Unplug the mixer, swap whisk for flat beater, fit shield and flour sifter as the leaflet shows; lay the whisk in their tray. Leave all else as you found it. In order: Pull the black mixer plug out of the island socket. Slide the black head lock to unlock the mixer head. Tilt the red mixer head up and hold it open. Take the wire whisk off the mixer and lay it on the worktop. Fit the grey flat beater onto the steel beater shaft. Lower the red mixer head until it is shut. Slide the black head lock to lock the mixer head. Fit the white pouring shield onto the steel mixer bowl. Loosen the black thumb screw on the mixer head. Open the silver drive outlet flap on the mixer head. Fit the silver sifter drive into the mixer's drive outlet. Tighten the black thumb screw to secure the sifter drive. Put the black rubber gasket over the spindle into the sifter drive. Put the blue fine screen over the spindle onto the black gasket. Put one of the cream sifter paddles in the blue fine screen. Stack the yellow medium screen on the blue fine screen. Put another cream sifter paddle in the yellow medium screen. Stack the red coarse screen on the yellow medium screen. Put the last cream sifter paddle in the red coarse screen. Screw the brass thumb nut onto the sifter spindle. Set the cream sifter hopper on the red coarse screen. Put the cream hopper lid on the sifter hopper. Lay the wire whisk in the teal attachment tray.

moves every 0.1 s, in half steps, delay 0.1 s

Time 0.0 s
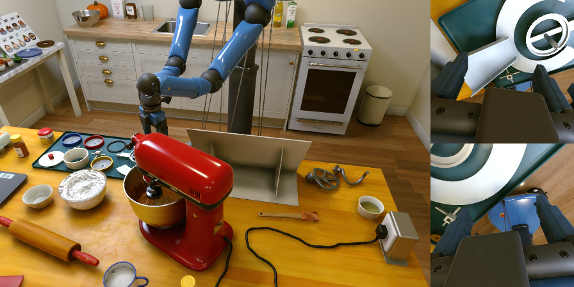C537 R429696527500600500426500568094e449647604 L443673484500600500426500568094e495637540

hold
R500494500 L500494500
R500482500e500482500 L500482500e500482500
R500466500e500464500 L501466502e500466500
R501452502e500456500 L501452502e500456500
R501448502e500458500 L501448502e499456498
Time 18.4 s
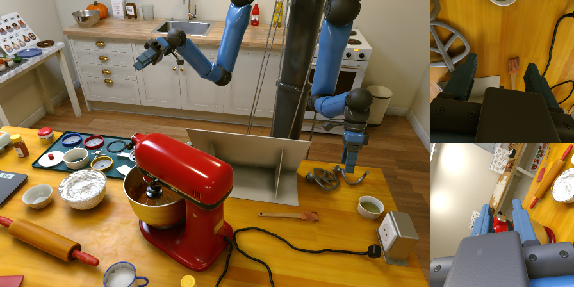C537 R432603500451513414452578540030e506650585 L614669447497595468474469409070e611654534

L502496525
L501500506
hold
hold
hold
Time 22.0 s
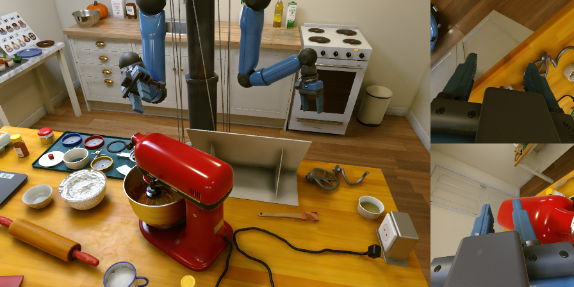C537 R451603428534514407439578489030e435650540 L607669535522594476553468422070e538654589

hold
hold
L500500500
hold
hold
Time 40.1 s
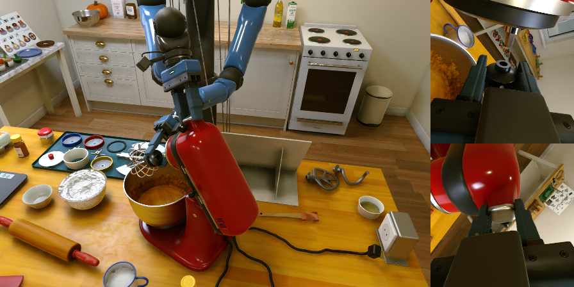C537 R487597398523579443569445452036e458605488 L461637411462535415443418492043e518633533

L589528561562496525500
L605530554561494519500
L613528544557492514500
L620526530551486510500
L625524517545482508500
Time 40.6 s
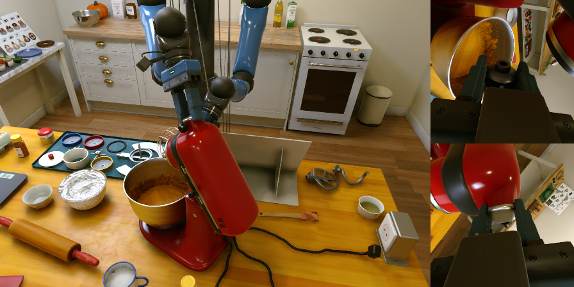C537 R487597398523579443569445452036e458605488 L487644426457566439461425447043e531636533

L626520503541478508500
L627516494538474507500
L628514487534468507500
L627514481532464508500
L623514476530462509500
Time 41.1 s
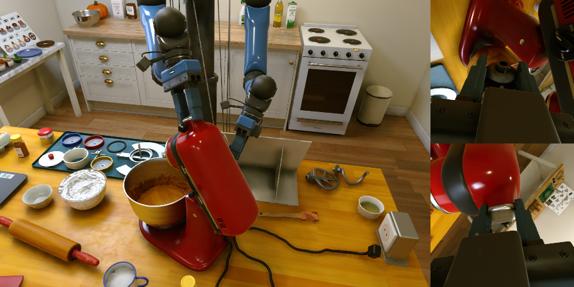C537 R487597398523579443569445452036e458605488 L521649425464582455483447417043e544631525

L620512471526458508500
L621516468524452509500
L621518468524448509500
L623520472522446510500
L623526476519442509500
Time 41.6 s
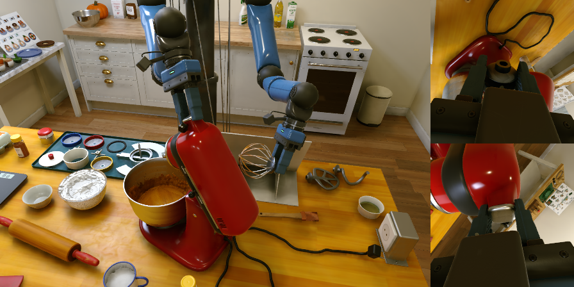C537 R487597398523579443569445452036e458605488 L554654418473589463527470409043e557619515

L620534484517438510500
L617542496517434510500
L612552511515432509500
L604562526513432510500
L593572542510434509500
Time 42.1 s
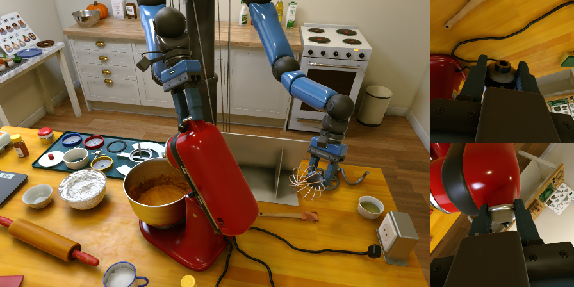C537 R487597398523579443569445452036e458605488 L585665418486593466578489438043e569612514

L581578554509436509500
L568582564504438509500
L559582568499438507500
L545586563493438505500
L533586549488442503500
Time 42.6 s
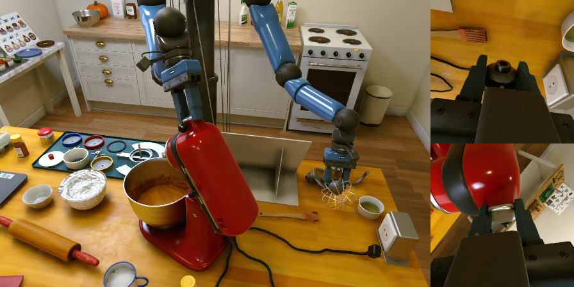C537 R487597398523579443569445452036e458605488 L605687434499593464600499493043e570628529

L517582528490460502500
L507570510494480501500
L503552501
L500538500
L502522499
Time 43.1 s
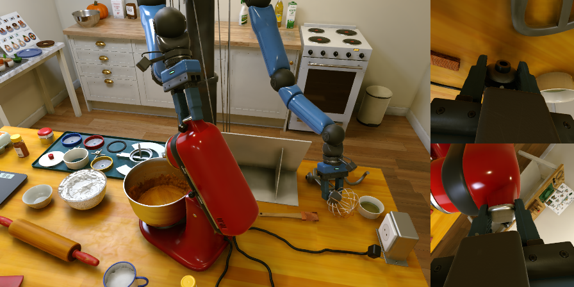C537 R487597398523579443569445452036e458605488 L608706440507591460598500519043e569632532

L502512499
hold
hold
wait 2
L501504502
L499504503
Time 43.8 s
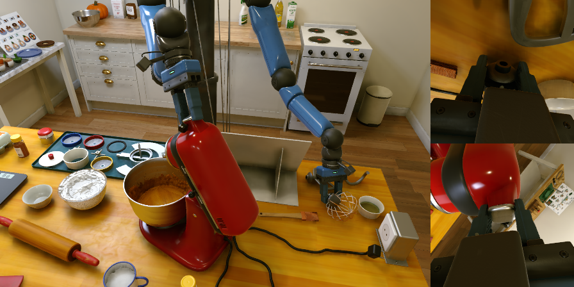C537 R487597398523579443569445452036e458605488 L608708439508591459598500519043e569631532

hold
hold
hold
L500504500501500502517
hold
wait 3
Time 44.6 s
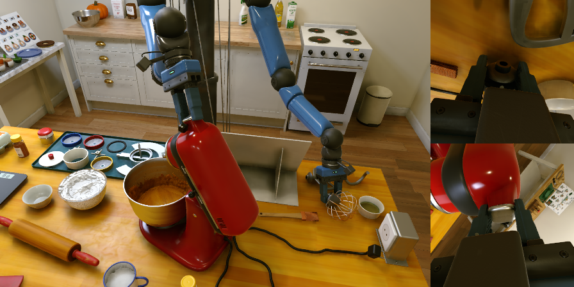C537 R487597398523579443569445452036e458605488 L607708440507591459598501519056e569631532

hold
L502488504
L499470513
L499452522500516496500
L498442529499542487500
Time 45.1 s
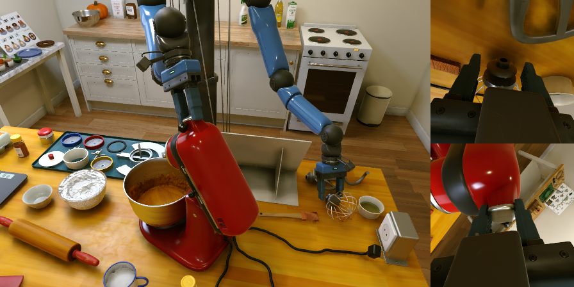C537 R487597398523579443569445452036e458605488 L607702443507591459599499514060e567636537

L498446529496566482500
L500464524497582479500
L503478521497590477500
L499484518494592476500
L498490516491592475500
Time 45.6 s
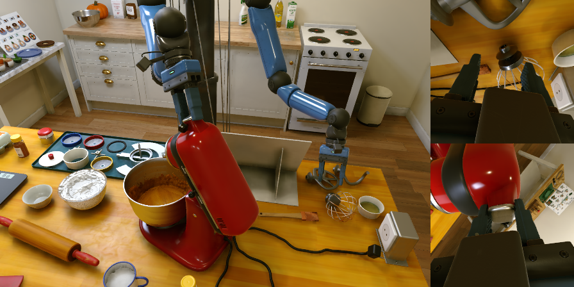C537 R487597398523579443569445452036e458605488 L606692449493589456580479444060e569639543

L497494512489592476500
L496498511489592476500
L493500510488590477500
L491502510488590477500
L491504510485590476500
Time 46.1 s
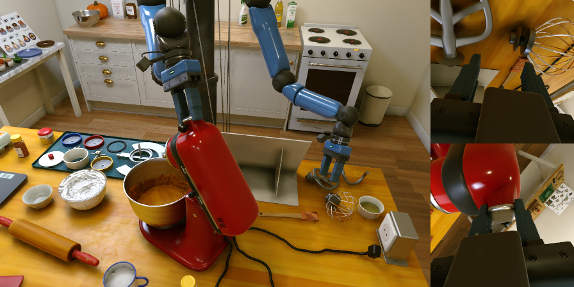C537 R487597398523579443569445452036e458605488 L604692453476589460504460408060e573637542

L491502510483592477500
L490504513485590476500
L493504514483590477500
L494504516483592477500
L497504517483590477500
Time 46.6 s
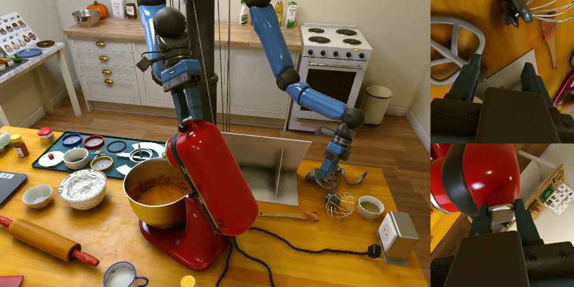C537 R487597398523579443569445452036e458605488 L601692456466590472427456448060e576633538

L497504519483590477500
L498504521482590479500
L501504522482592479500
L503506521484592479500
L504506520484592479500
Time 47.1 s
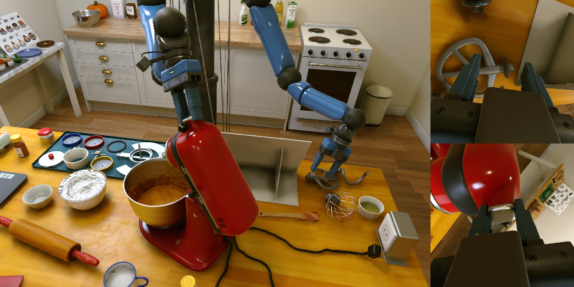C537 R487597398523579443569445452036e458605488 L601693462467593485407471522060e576632537

L507506521485590480500
L507508521485590480500
L507508516486592482500
L506508513486592482500
L506508508489580485500
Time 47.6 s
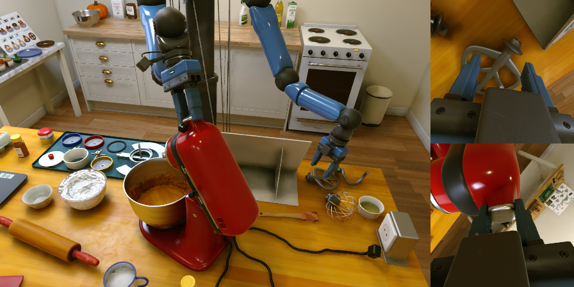C537 R487597398523579443569445452036e458605488 L602695467478598496463495593060e573633537

L504506505492558488500
L503502501495534493500
hold
L502502499500502500500
hold
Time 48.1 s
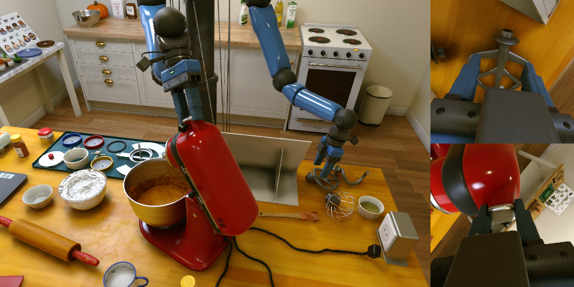C537 R487597398523579443569445452036e458605488 L603696468483599498491500600060e572634537

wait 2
L487514499
L473528499
L470536500500498500500
L473538499
L482540499
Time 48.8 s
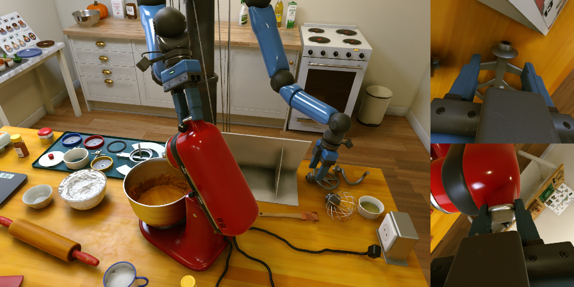C537 R487597398523579443569445452036e458605488 L597702468483599498490500600060e568636538

L491538500
L496528500
L497518499
L499510498
hold
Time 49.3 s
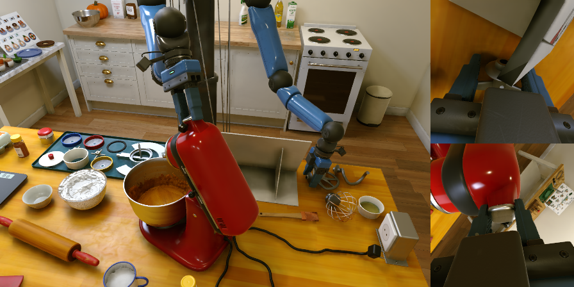C537 R487597398523579443569445452036e458605488 L594709467483599498490500600060e568636538

hold
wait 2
L503500501500500500460
L503500501500500500460
L502502499500500500460
hold
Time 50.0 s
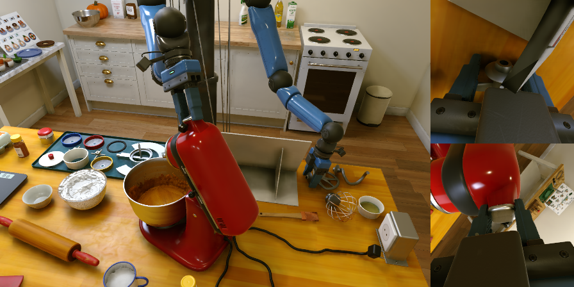C537 R487597398523579443569445452036e458605488 L594709468483599498490500600060e568636538

hold
hold
hold
hold
L502500499500500500460
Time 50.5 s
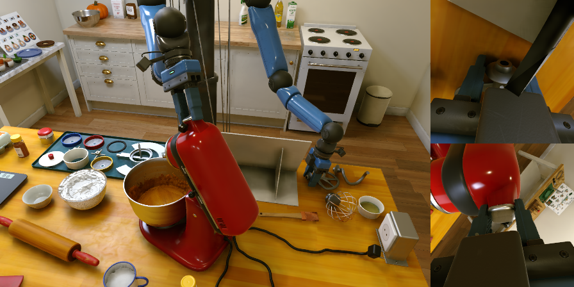C537 R487597398523579443569445452036e458605488 L594709467483599498490500600044e568636538

L502500499500500500490
L502500499500500500490
L502500499500500500490
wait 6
L502498499
hold
hold
hold
L493484499
L483462497501498502500
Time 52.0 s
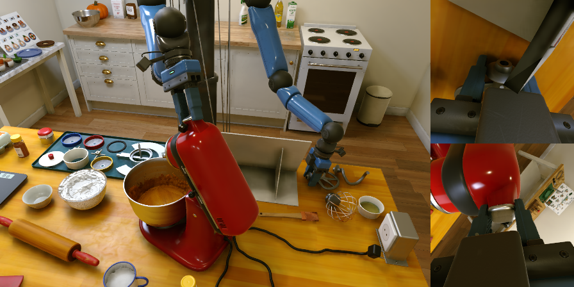C537 R487597398523579443569445452036e458605488 L594709467483599498490500600044e567637538

L486438482501492506500
L495420463499486512500
L505412437494480511500
L511416416489478509500
L509420406485478506500
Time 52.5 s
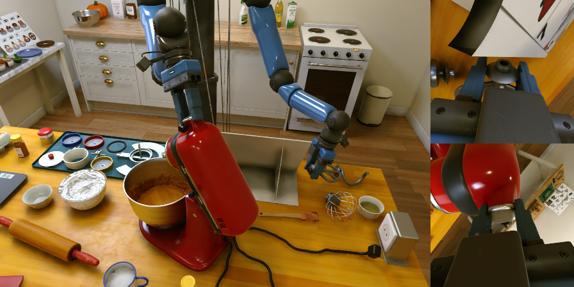C537 R487597398523579443569445452036e458605488 L592690457477597492478502597044e570630531

L505422402482478504500
L496422401482476504500
L487424401481474506500
L472426403482474508500
L461426408483472510500
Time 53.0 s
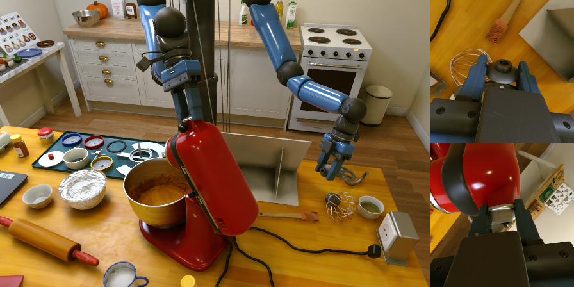C537 R487597398523579443569445452036e458605488 L592671433476593474458515590044e573619521

L447428414482470514500
L435432422484468518500
L417440436488466523500
L404450451490466526500
L392462469493466529500
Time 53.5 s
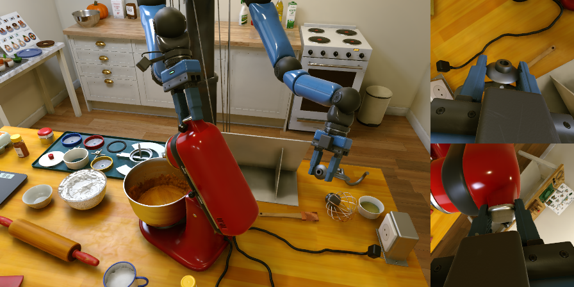C537 R487597398523579443569445452036e458605488 L573650409473583452429517568044e564614513

L387470487499468531500
L383478504501470532500
L383486517504470533500
L386490529506472532500
L388490534507474532500
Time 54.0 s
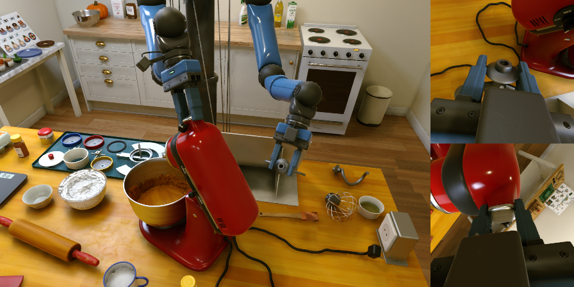C537 R487597398523579443569445452036e458605488 L540644409466574442410493543044e550625520

L388492539509476531500
L389492541509476531500
L389492541510476533500
L387492537510476533500
L387490531510476533500
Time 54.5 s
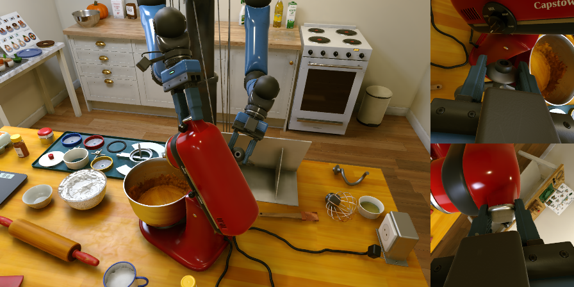C537 R487597398523579443569445452036e458605488 L509641419459567438409463520044e537634529

L385490522511476535500
L383492508508476534500
L382492495506474532500
L385494479501472532500
L392496465494472531500
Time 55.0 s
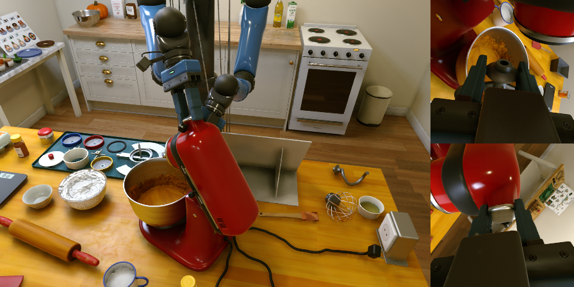C537 R487597398523579443569445452036e458605488 L476639421455558432423436496044e524634532

L408494447480472529500
L429492439469472523500
L460492454467480515500
L489492474472490506500
hold
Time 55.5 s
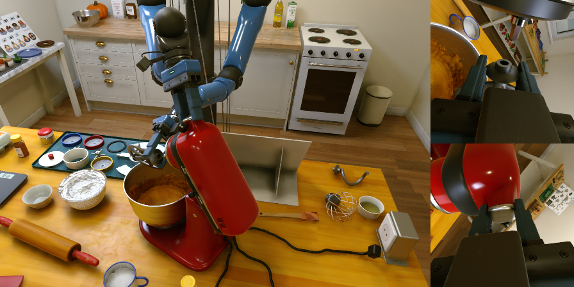C537 R487597398523579443569445452036e458605488 L456638408463532413439421496044e514630530

L507498497496500500500
hold
hold
hold
L508494494
L515490489498500501500
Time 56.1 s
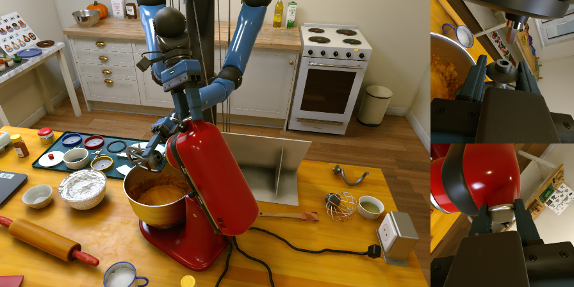C537 R487597398523579443569445452036e458605488 L457637408463529411439421500044e515630530

L518486487
L519486489
L519486489
L518488487
L514490492
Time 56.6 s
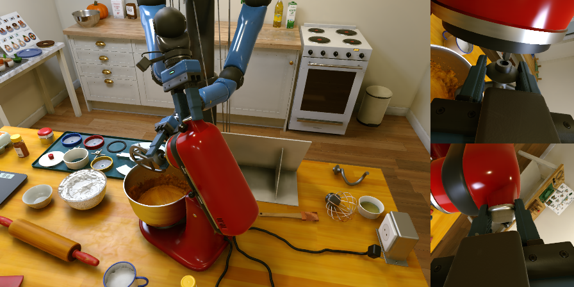C537 R487597398523579443569445452036e458605488 L461634405463528411439421500044e516629529

L509494496
L509496496
hold
hold
L515492494
R504500498 L519488489
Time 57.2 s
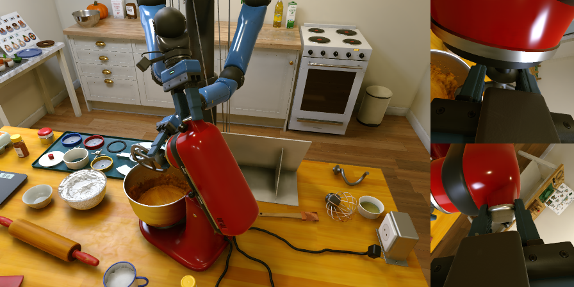C537 R487597398523579443569445452036e458605488 L462633404463528412439421500044e517628528

R503500501 L523486488
R499502503 L523486488
R497504503 L524484485
R495506504 L528482483
L531478482
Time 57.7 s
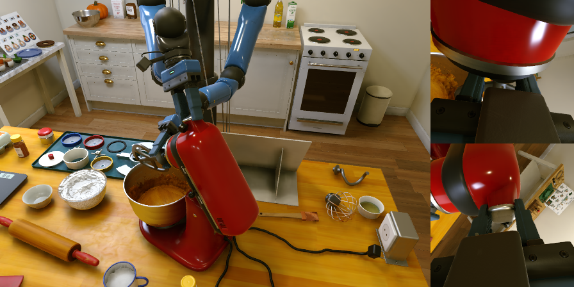C537 R487597398523578443568445452036e458605488 L463632403462529412439421500044e517628527

R493506505 L532478479496496500500
L526482484
hold
R497504503 L517490490
R501502502 L509496496
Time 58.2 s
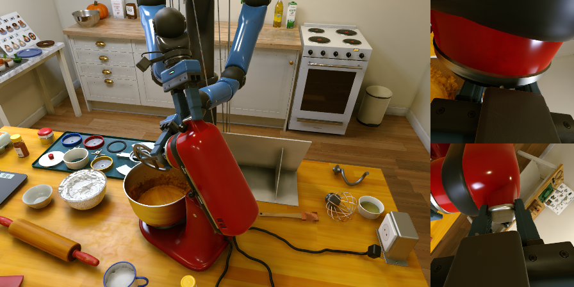C537 R487597398524578442568445453036e458605488 L464631402462529412439421501044e518628527

R504500498 L503500501
R507498497 L498506505
hold
hold
L502504504
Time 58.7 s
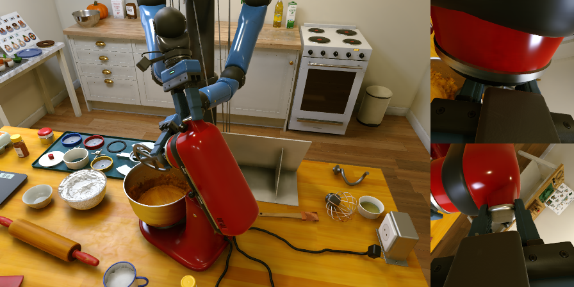C537 R487597398523579443569445452036e458605488 L464631402463527411439421501044e517628527

R507498497 L504502500
L504500500
hold
R505498498
hold
L504502500500500500521
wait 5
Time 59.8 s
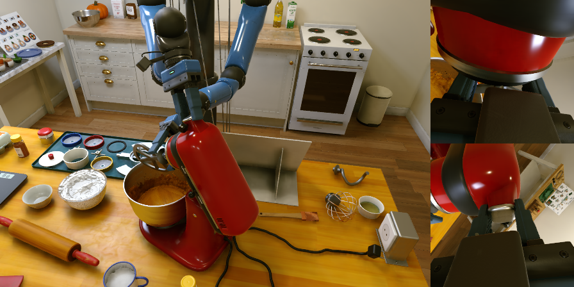C537 R487597398523579443569445452036e458605488 L465631402463527411439421501065e517628527

L502498504
L511492524
L523486547
L531482565
R504498500 L539476577503498501500
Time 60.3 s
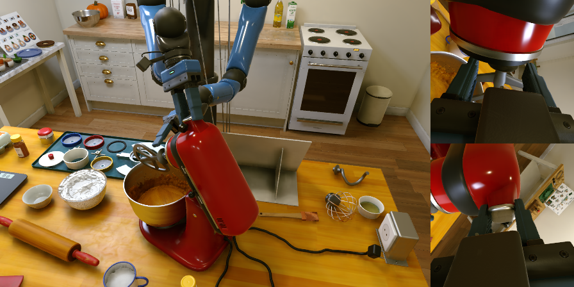C537 R487597398523579443569445452036e458605488 L468629410463527411439421501065e519632531

R494500507496498495500 L552478587506494504500
R480504515491498491500 L567482591510490507500
R466508526488498483500 L584488590512484508500
R454512536484498479500 L594492583512480508500
R444518540482500475500 L602496577512478508500
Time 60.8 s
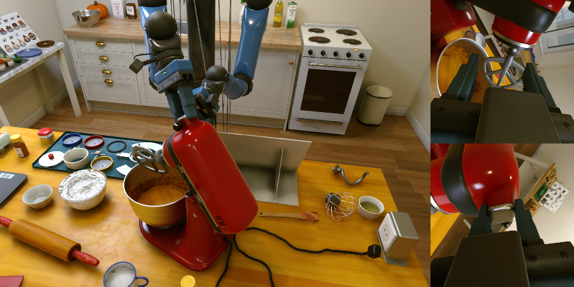C537 R481598402531571437562435457036e451615492 L488625435472534410444418487065e529647552

R439524545482500473500 L608500570511476506500
R441530544482500473500 L615508563513476505500
R444534540482500475500 L617518557514476507500
R447538539482500475500 L618528555512474508500
R448542536482500473500 L619538550512474508500
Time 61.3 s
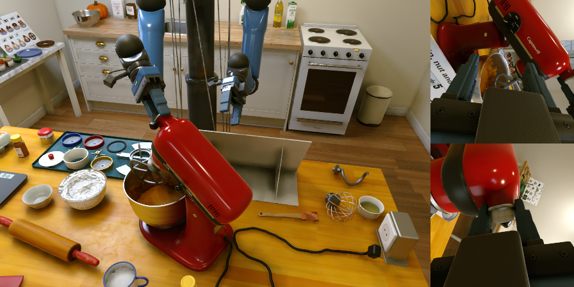C537 R464606414547549427543415471036e436636511 L518628453489542410455417467065e538652567

R452546534480500474500 L616550545515474509500
R456548533481500476500 L615558541517474508500
R460550529482500475500 L613566537517474508500
R464550527482500475500 L612570536514474507500
R472544521484502479500 L611574534514474507500
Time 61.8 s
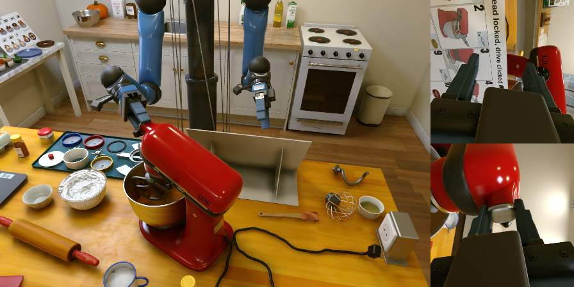C537 R450621423557522421519403487036e431649536 L548644465505554416471420447065e542654582

R480536515486502482500 L609574533512474508500
R487526510489502485500 L609576535512472508500
R490520507491502489500 L605572534512474508500
R495512504493500490500 L584556526510480507500
R497508503494500492500 L556538519506486504500
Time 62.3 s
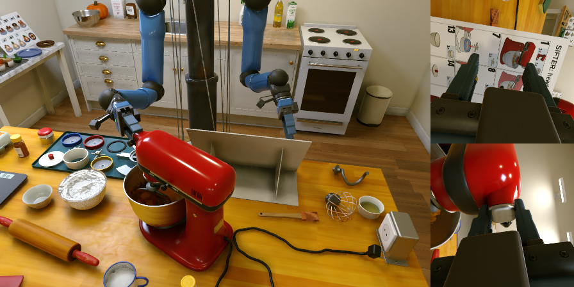C537 R444631427559506419505400496036e431652547 L574662474518564425490425434065e542654589

R500502500496500495500 L528520509503492501500
R504496498497502497500 L511508504
R505492498
R505492498497500499500
R505492498497500499500
